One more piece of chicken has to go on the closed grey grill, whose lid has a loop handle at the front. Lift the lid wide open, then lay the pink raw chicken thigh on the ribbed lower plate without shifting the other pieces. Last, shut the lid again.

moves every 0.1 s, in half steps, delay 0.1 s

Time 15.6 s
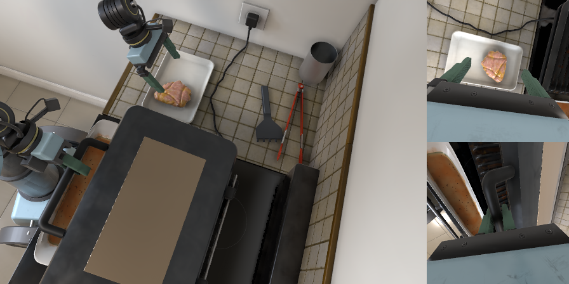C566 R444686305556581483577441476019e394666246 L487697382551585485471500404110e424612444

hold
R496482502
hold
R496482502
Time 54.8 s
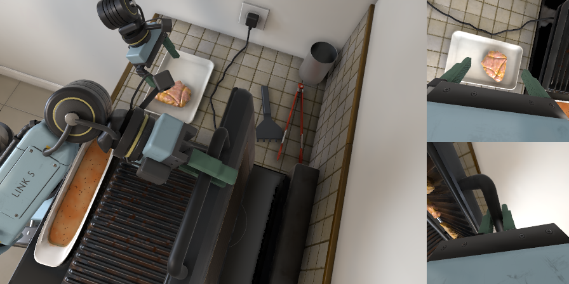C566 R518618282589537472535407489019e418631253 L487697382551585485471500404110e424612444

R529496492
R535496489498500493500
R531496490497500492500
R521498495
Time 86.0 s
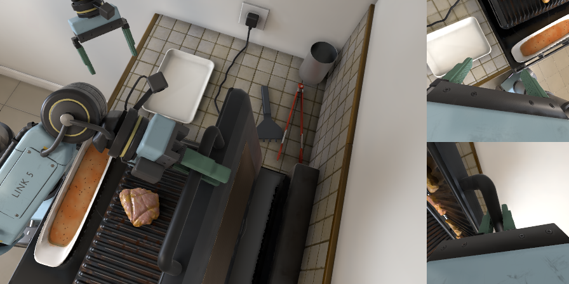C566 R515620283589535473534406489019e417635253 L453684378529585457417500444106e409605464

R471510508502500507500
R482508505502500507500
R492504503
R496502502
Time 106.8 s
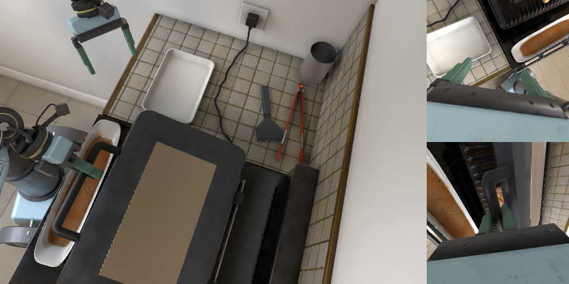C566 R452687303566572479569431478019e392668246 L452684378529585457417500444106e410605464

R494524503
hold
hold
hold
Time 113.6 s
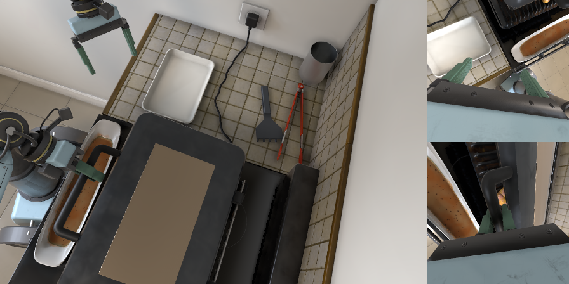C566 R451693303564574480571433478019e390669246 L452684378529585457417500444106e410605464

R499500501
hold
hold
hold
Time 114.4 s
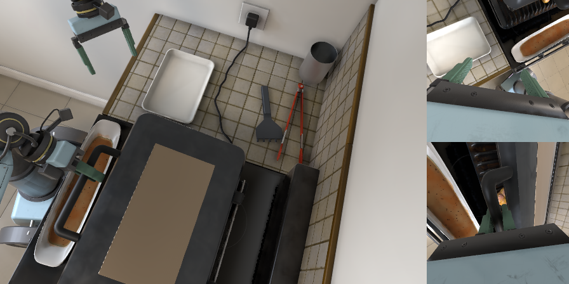C566 R451693303564574480571433478019e390669246 L452684378529585457417500444106e410605464

hold
R499500501
R499502501
hold
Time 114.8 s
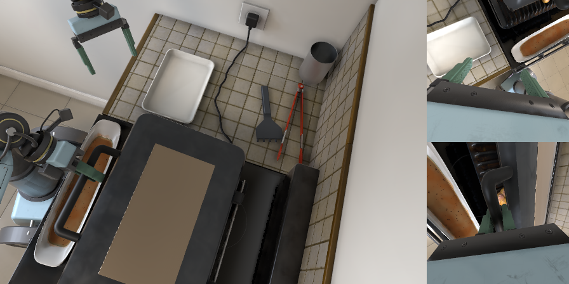C566 R451694303564574480570432478019e390669246 L452684378529585457417500444106e410605464

hold
hold
R499502501503500506500
R496514502
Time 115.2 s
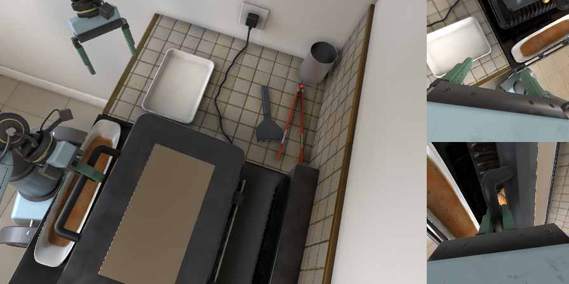C566 R451694303564574480571433478019e390669246 L452684378529585457417500444106e410605464

R496528502503500506500
R496530502503500508500
R496524502
R497518500
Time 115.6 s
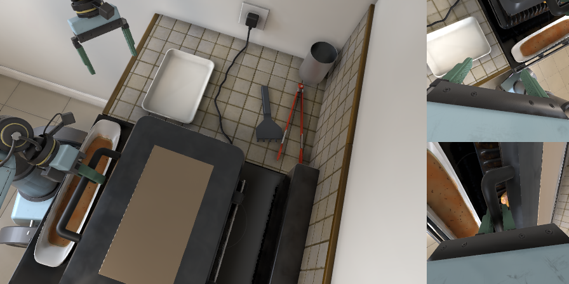C566 R450699303562576481573435478019e388671246 L452684378529585457417500444106e410605464

R499512501502502504500
R499506501
hold
hold
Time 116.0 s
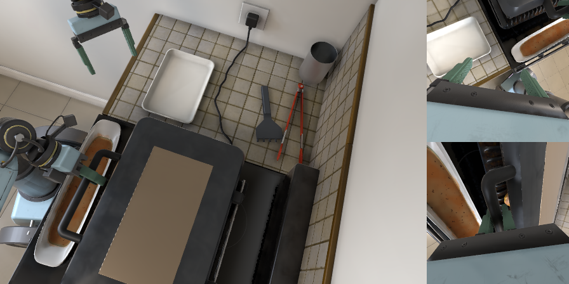C566 R450702303562576481573435477019e387671246 L452684378529585457417500444106e410605464

hold
R499500501
R499502501
hold
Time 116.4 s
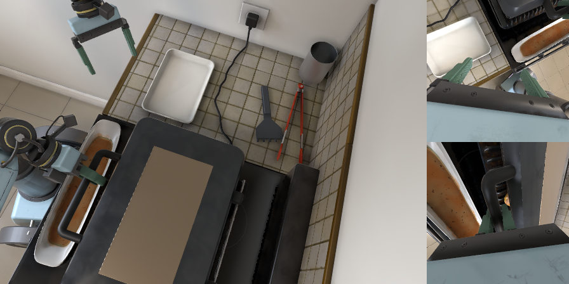C566 R450702303562576481573435477019e387671246 L452684378529585457417500444106e410605464

R499500501503500506500
hold
hold
R500502500
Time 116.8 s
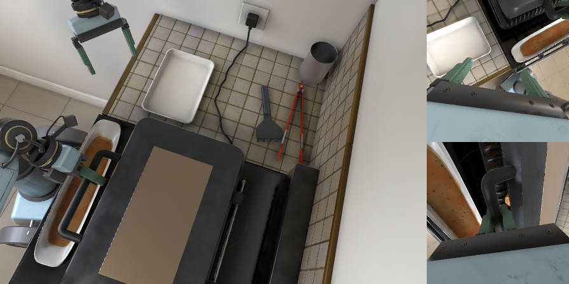C566 R450702303561577481574436477019e387671246 L452684378529585457417500444106e410605464

R499504501
hold
hold
hold
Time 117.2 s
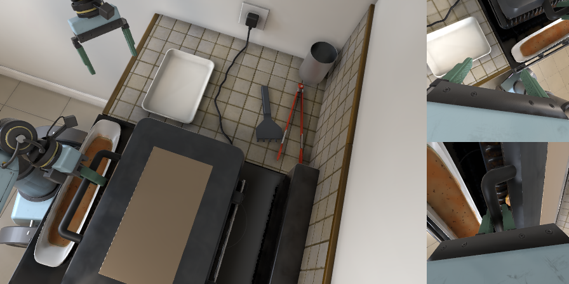C566 R450702303561577481574436477019e387672246 L452684378529585457417500444106e410605464

R499502501
R499504501
hold
hold
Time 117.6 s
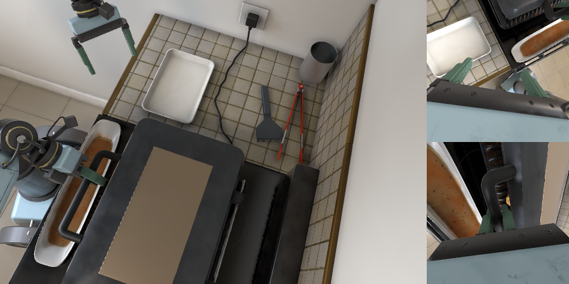C566 R450703303561577481574436477019e387672246 L452684378529585457417500444106e410605464

R499502501
R499504501
hold
hold
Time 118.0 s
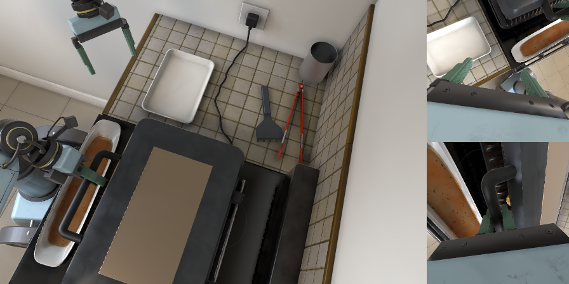C566 R450703303561577481573436477019e387672246 L452684378529585457417500444106e410605464

R500486500501500501500
R501470499501500499500
R504458498500500494500
R506450497498500490500
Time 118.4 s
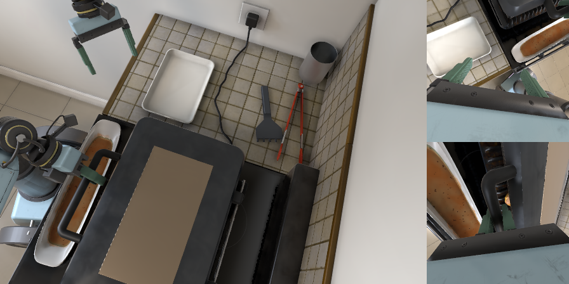C566 R450701303560578482575438477019e387671246 L453684378529585457417499444106e410605464

R508446497498500490500
R508446497498500490500
R510456495
R508466497
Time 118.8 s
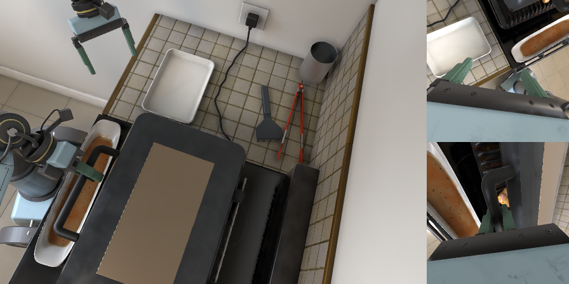C566 R450694303562576481573435478019e390670246 L452684378529585457417500444106e410605464

hold
hold
R504476498
hold
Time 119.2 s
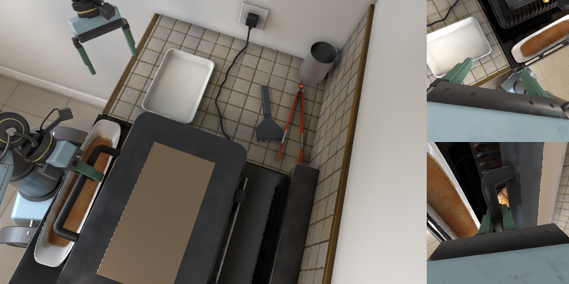C566 R450693303562576481573435478019e390669246 L453684378529585457417500444106e410605464

hold
hold
hold
hold
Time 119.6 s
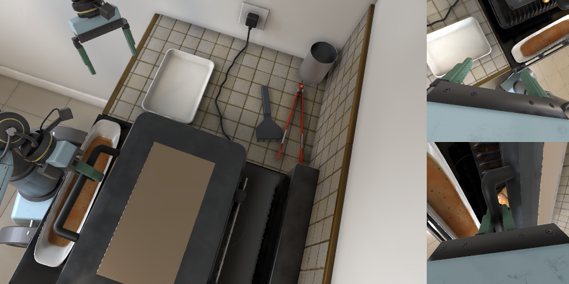C566 R450693303562576481573435478019e390669246 L453684378529585457417500444106e409605464

hold
R501488499e504494496
R500500500500500497500e500496497
R500504500501500501500e499500499
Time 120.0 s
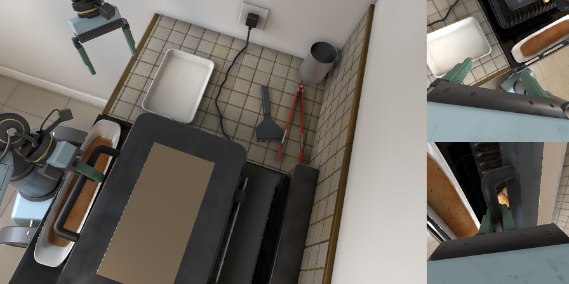C566 R450695303563575480572434478019e390669246 L453684378529585457417499444106e409605464

R499498501e499500499
R500494500501502501500
R500490500
hold
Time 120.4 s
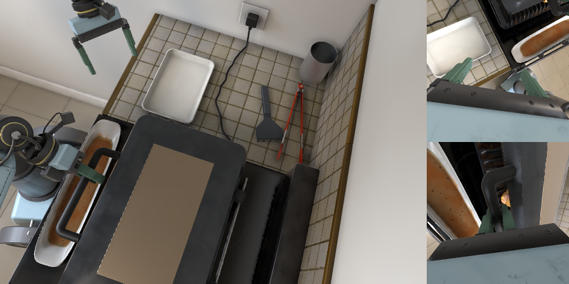C566 R450698303562576481573435478019e388670246 L453684378529585457417500444106e410605464

R500484500501500501500
hold
hold
R500484500
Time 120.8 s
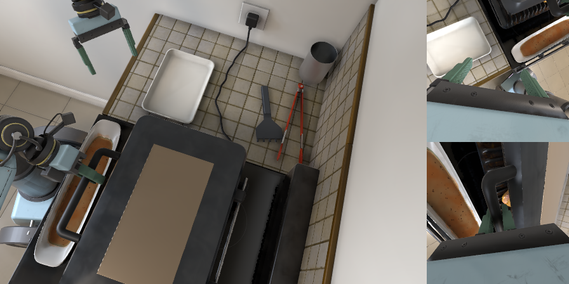C566 R450699303562576481573435478019e388670246 L453684378529585457417500444106e410605464

R500490500
R500496500
R500500500
R503500500
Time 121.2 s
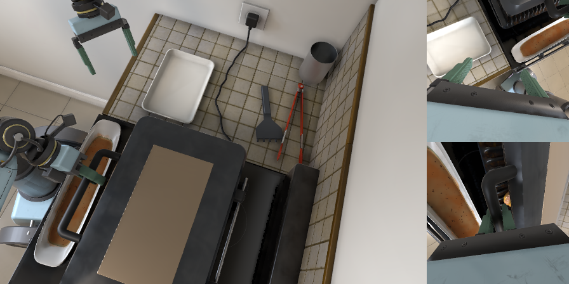C566 R450701303562576481573435478019e387671246 L453684378529585457417500444106e410605464

R503502500
R503502500
R503498500
hold
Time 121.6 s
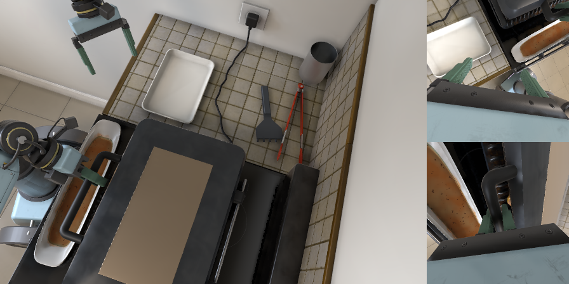C566 R450704303562576481573435478019e386672246 L453684378529585457417500444106e410605464

hold
hold
hold
hold
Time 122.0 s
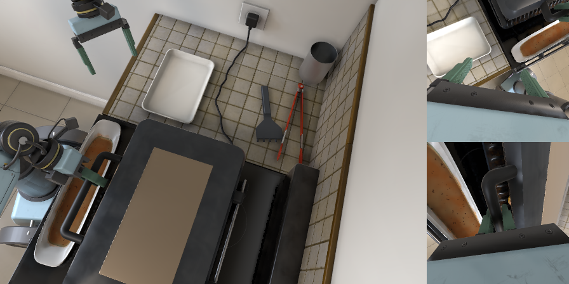C566 R450705303562576481573435478019e386672246 L453684378529585457417500444106e410605464

R503490500
R503496500
hold
hold
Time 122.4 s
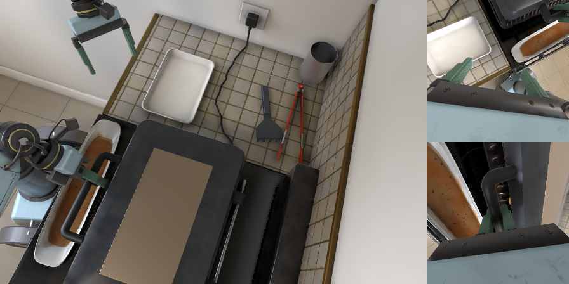C566 R450706303562576481573435478019e386672246 L452684378529585457417500444106e410605464

R503496500
R503500500
hold
R503498500
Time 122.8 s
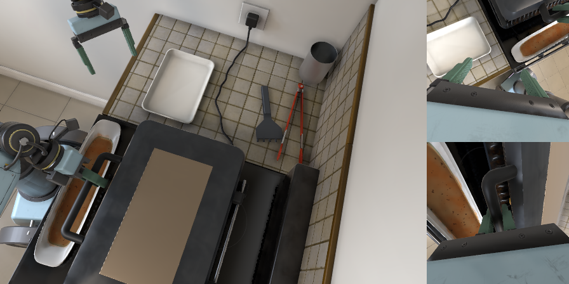C566 R450706303562576481573435478019e386672246 L452684378529585457417500444106e410605464

hold
hold
R503502500
R503504500
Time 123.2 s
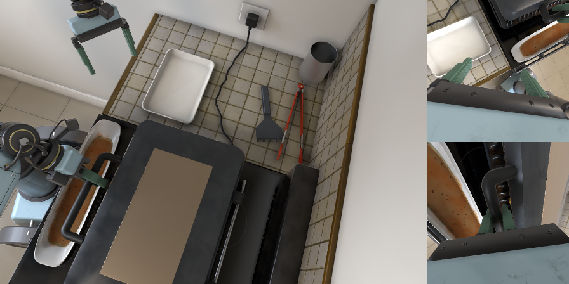C566 R450706303562576481573435478019e386672246 L452684378529585457417500444106e410605464

R503504500
hold
hold
R499504501
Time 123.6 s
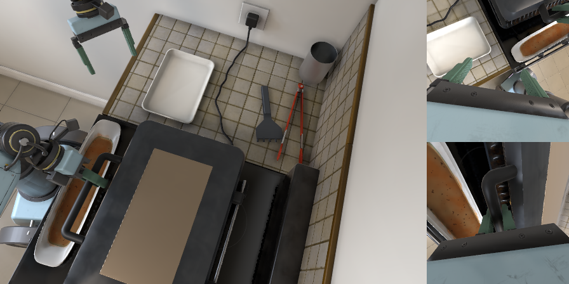C566 R450706303562576481573435478019e385672246 L452684378529585457417500444106e410605464

R494502503
R487502505
R479502508
R469502510
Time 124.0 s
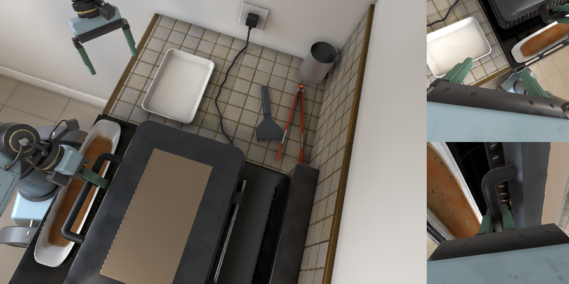C566 R450706303562576481573435478019e385672246 L453684378529585457417499444106e410605464

R464502513
R471502511
R479502508
R485502505501502501500
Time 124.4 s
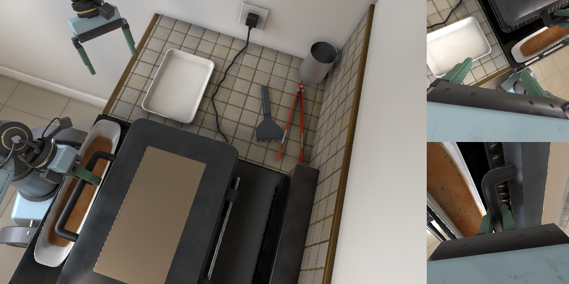C566 R446706305562576481573435478019e384673246 L453684378529585457417500444106e410605464

hold
hold
R492514503501502501524
hold
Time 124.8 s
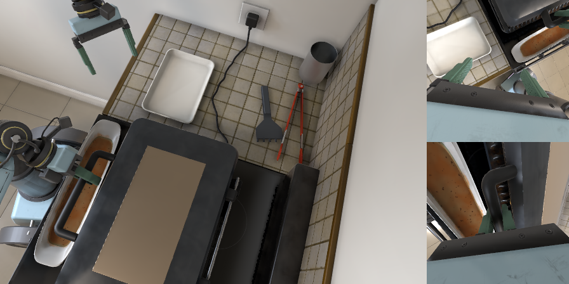C566 R446707305562576481573435478019e384673246 L453684378529585457417500444106e410605464

hold
hold
hold
R499500499
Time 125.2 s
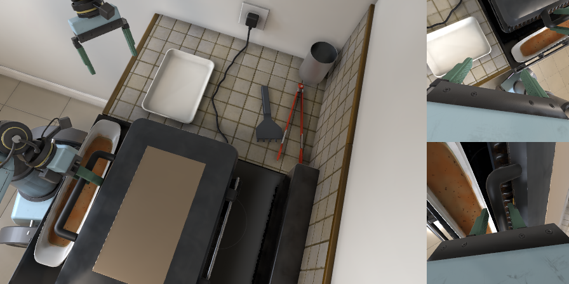C566 R445708305562576481573435477043e383674246 L453684378529585457417500444106e410605464

hold
hold
hold
R486484503
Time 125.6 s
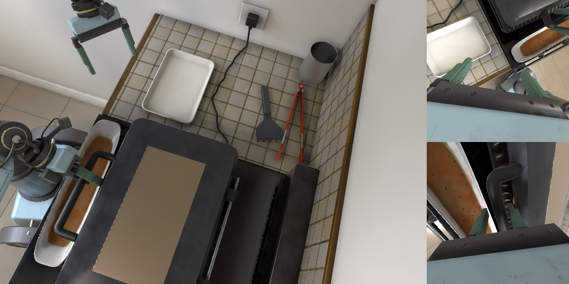C566 R445708305562576481573435477043e383674246 L452684378529585457417500444106e410605464

R473462508
R465436511
R465422511e526492510
R476436508
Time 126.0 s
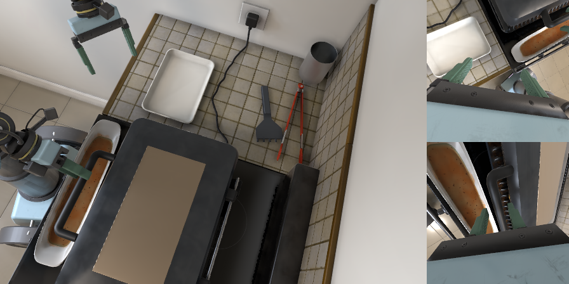C566 R439698307562576481573435477043e384674247 L452684378529585457417500444106e410605464

R489460503
R494472500
R496472507501498499500e541462491
R496472507e577408473
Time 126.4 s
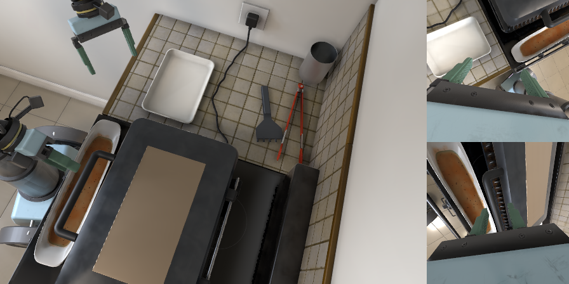C566 R436689308562576481573436477043e389672249 L452684378529585457417500444106e410605464

R497474497499500501500e570402475
R497476494e545430490
R494472497e535442495
R496470499e531446496
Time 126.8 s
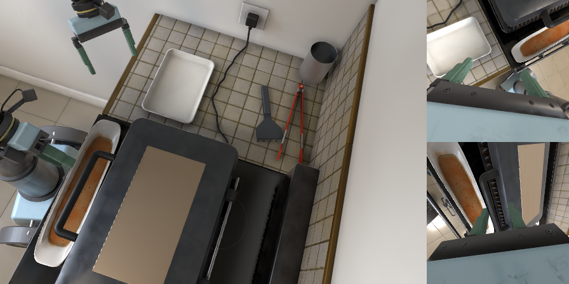C566 R435683308562576481573435477043e402655245 L452684378529585457417500444106e410605464

R500482500e518468501
hold
R500500500
R500500500500502500500
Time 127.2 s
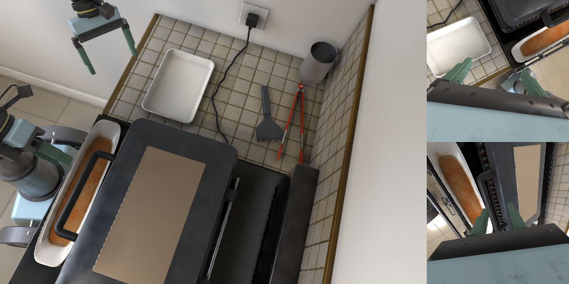C566 R435679308562576481573435477043e406648244 L452684378529585457417500444106e410605464

R500500500
hold
hold
hold
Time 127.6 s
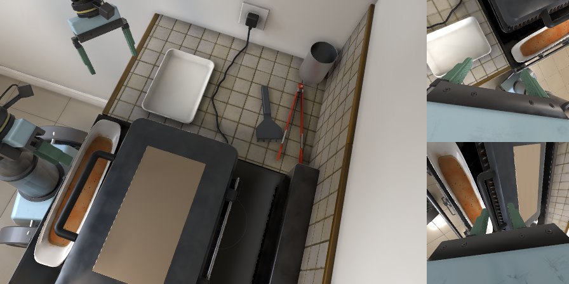C566 R435679308562576481573435477043e406648244 L452684378529585457417500444106e409605464

hold
hold
hold
hold
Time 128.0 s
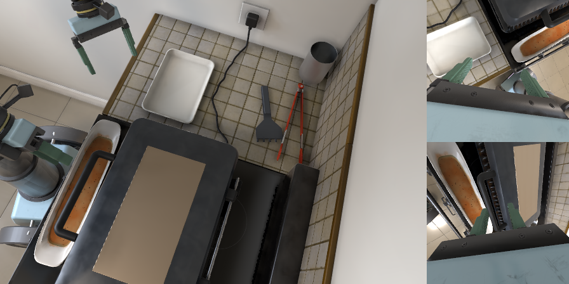C566 R435679308562576481573435477043e406648244 L452684378529585457417500444106e409605464

hold
hold
hold
hold
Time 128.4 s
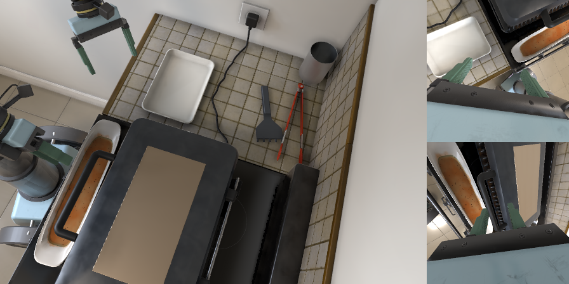C566 R435679308562576481573435477043e406648244 L452684378529585457417500444106e409605464

hold
hold
hold
hold
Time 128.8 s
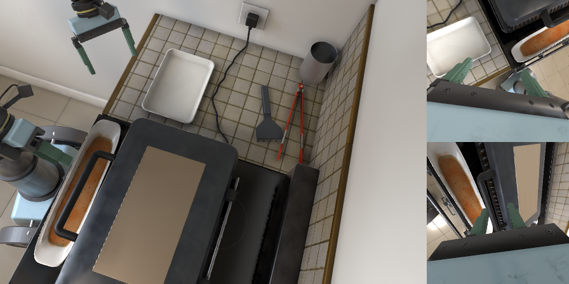C566 R435679308562576481573435477043e406648244 L452684378529585457417500444106e409605464

done
